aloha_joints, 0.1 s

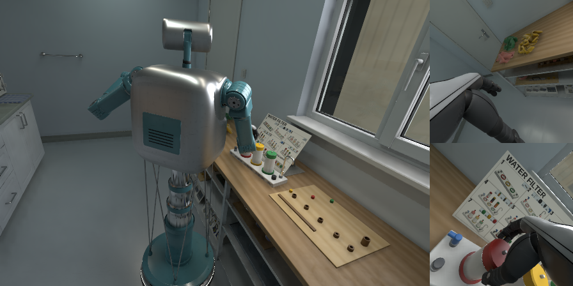R joints 25 10 -26 98 -18 -101 66, 491 -223 149, 0 -1 -100, 68 -74 1, 70, tips 15 3 125, 24 88 125, 7 88 125. L joints -22 47 46 124 62 -83 1, 329 482 281, 0 0 -100, -100 0 0, 96, tips 15 12 123, 21 -106 124, 4 -106 125. Torso joints 429. Base. Camera -847 -486 741, 85 31 -43, 38 -92 8
[-0.382, 0.823, 0.799, 2.172, 1.076, -1.450, 0.013, 1.00, 0.015, 0.012, 0.123, 0.021, -0.106, 0.124, 0.004, -0.106, 0.125, 0.430, 0.168, -0.461, 1.709, -0.313, -1.761, 1.148, 0.73, 0.015, 0.003, 0.125, 0.024, 0.088, 0.125, 0.007, 0.088, 0.125, 0.429, 0.000, 0.000, 0.000]

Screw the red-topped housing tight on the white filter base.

[-0.382, 0.824, 0.799, 2.173, 1.075, -1.451, 0.014, 1.00, 0.015, 0.012, 0.123, 0.021, -0.106, 0.124, 0.004, -0.106, 0.125, 0.386, 0.316, -0.475, 1.820, -0.083, -1.586, 0.904, 0.70, 0.015, 0.006, 0.125, 0.024, 0.088, 0.126, 0.007, 0.087, 0.126, 0.429, 0.000, 0.000, 0.000]
